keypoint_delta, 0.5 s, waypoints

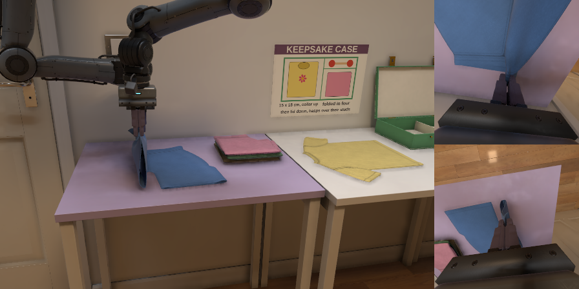R -211 284 904, -3 100 -1, -97 -4 -24, 5. L -267 362 1184, -4 100 0, -97 -4 -24, 9. Base. Camera 455, 0 33 94, 100 -1 0

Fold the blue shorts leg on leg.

R583502520478500495487497497 L548501513486496496477499494 B500500500
